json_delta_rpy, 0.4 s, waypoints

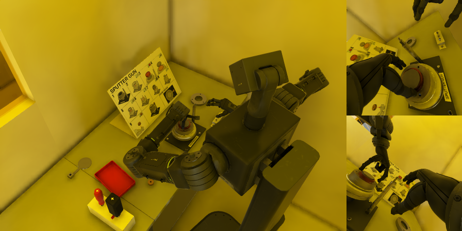R 390 -232 153, 70 31 -64, 59 25 77, 72, tips 12 -3 105, 20 81 105, 5 82 105, -9 34 55, -18 33 50. L 455 -93 120, -1 -1 -100, -70 72 0, 65, tips 13 -1 105, 20 -78 106, 6 -78 105, -8 -34 56, -18 -33 50. Base. Camera -237 588 1249, 50 -44 -75, -66 -75 0

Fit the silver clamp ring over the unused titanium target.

{"right": {"position": {"x": 7.2, "y": -3.0, "z": -3.1}, "rotation": {"roll": -0.4, "pitch": 1.8, "yaw": -1.0}, "grip": 0.89, "thumb": {"thumb_x": 0.1, "thumb_y": 0.1, "thumb_z": 0.0}, "index": {"index_x": 0.0, "index_y": -1.0, "index_z": 0.0}, "middle": {"middle_x": 0.0, "middle_y": -0.7, "middle_z": 0.2}, "ring": {"ring_x": 0.0, "ring_y": -0.1, "ring_z": 0.0}, "little": {"little_x": 0.5, "little_y": 0.5, "little_z": -0.4}}, "left": {"position": {"x": -0.2, "y": 2.1, "z": 11.8}, "rotation": {"roll": -0.4, "pitch": 0.2, "yaw": 0.5}, "thumb": {"thumb_x": 0.1, "thumb_y": -0.1, "thumb_z": 0.0}, "index": {"index_x": 0.0, "index_y": 0.2, "index_z": -0.1}, "middle": {"middle_x": 0.1, "middle_y": -0.4, "middle_z": 0.1}, "ring": {"ring_x": 0.0, "ring_y": 0.0, "ring_z": -0.7}, "little": {"little_x": 0.2, "little_y": 0.0, "little_z": 0.1}}, "base": {"forward": 0.1, "left": -0.1, "turn_left": 0.0}}
